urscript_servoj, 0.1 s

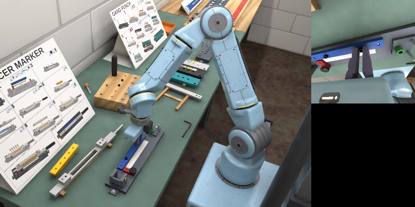R joints 24 30 53 128 -50 46 -133, 422 116 900, 0 1 -100, -4 -100 -1, 9. Torso joints 474. Base. Camera 85 862 1717, 28 -73 -62, -90 -42 9
servoj([0.4182, 0.5272, 0.9193, 2.2353, -0.8814, 0.7941, -2.3252])
rq_move(225)
set_torso([0.474])
set_base([0.000, 0.000, 0.0000])

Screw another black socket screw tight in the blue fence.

servoj([0.3312, 0.4743, 0.8020, 2.2400, -0.7793, 0.7488, -1.8909])
rq_move(254)
set_base([0.000, 0.000, 0.0001])
